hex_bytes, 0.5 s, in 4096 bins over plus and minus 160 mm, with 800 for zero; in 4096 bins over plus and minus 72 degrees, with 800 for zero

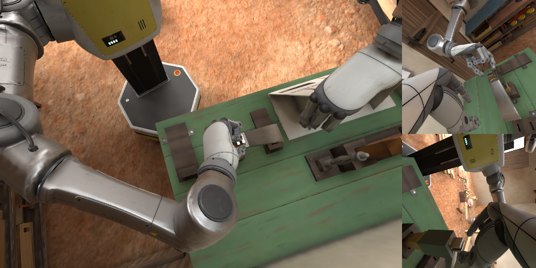R 68 461 116, 60 76 25, -34 -4 94, 19, tips 15 26 134, 16 76 135, 7 47 72, -11 45 64. L 216 378 143, 11 98 -14, 79 0 61, 17, tips 15 -28 134, 17 -75 136, 7 -47 80, -11 -43 71. Base. Camera 692, -4 96 27, 100 4 0

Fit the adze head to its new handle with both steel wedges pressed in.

7D17FE7B7800800800CF38068148008008008008007F88598017EA843800800800800800800D5B800800800800800800800800800800800800800800800
